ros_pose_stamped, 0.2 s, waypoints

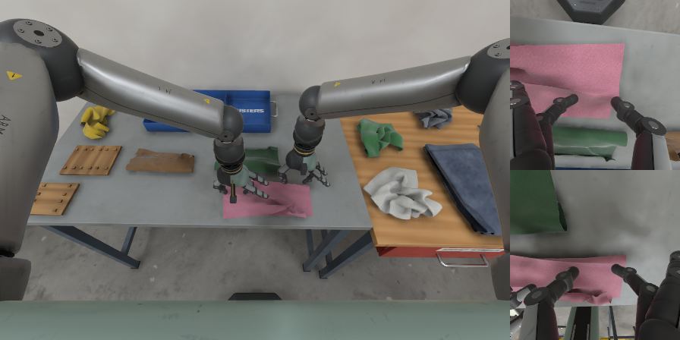R 528 -138 43, -7 2 -100, 0 -100 -2, 49, tips 0 -34 145, 23 103 129, 0 33 147, -23 103 129. L 488 65 41, 5 2 -100, 0 100 2, 49, tips 0 34 145, 23 -101 131, 0 -33 147, -23 -103 129. Base. Head 0 54. Camera 129 -1 666, 58 0 -81, 0 -100 0
right_pose: {position: {x: 0.5283, y: -0.1381, z: 0.0432}, orientation: {x: -0.999, y: 0.001, z: 0.033, w: 0.008}}
right_gripper: {position: 0.0488}
right_thumb: {thumb_x: 0.0000, thumb_y: -0.0337, thumb_z: 0.1451}
right_index: {index_x: 0.0230, index_y: 0.1029, index_z: 0.1287}
right_middle: {middle_x: 0.0000, middle_y: 0.0328, middle_z: 0.1469}
right_ring: {ring_x: -0.0230, ring_y: 0.1025, ring_z: 0.1293}
left_pose: {position: {x: 0.4882, y: 0.0650, z: 0.0407}, orientation: {x: 0.000, y: 1.000, z: 0.008, w: 0.026}}
left_gripper: {position: 0.0493}
left_thumb: {thumb_x: 0.0000, thumb_y: 0.0337, thumb_z: 0.1450}
left_index: {index_x: 0.0230, index_y: -0.1011, index_z: 0.1305}
left_middle: {middle_x: 0.0000, middle_y: -0.0333, middle_z: 0.1467}
left_ring: {ring_x: -0.0230, ring_y: -0.1028, ring_z: 0.1289}
base: {forward: 0.0000, left: 0.0000, turn_left: 0.000}
head: {pan: -0.001, tilt: 0.949}

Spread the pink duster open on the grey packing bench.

right_pose: {position: {x: 0.5387, y: -0.1239, z: 0.0465}, orientation: {x: -0.998, y: 0.014, z: 0.064, w: 0.008}}
right_gripper: {position: 0.0494}
right_thumb: {thumb_x: 0.0000, thumb_y: -0.0342, thumb_z: 0.1452}
right_index: {index_x: 0.0230, index_y: 0.1021, index_z: 0.1292}
right_middle: {middle_x: 0.0000, middle_y: 0.0329, middle_z: 0.1468}
right_ring: {ring_x: -0.0230, ring_y: 0.1022, ring_z: 0.1298}
left_pose: {position: {x: 0.4587, y: 0.0510, z: 0.0431}, orientation: {x: 0.012, y: 0.998, z: 0.008, w: 0.056}}
left_gripper: {position: 0.0500}
left_thumb: {thumb_x: 0.0000, thumb_y: 0.0345, thumb_z: 0.1450}
left_index: {index_x: 0.0230, index_y: -0.1034, index_z: 0.1283}
left_middle: {middle_x: 0.0000, middle_y: -0.0335, middle_z: 0.1467}
left_ring: {ring_x: -0.0230, ring_y: -0.1031, ring_z: 0.1290}
base: {forward: -0.0002, left: 0.0000, turn_left: 0.000}
head: {pan: -0.003, tilt: 0.949}
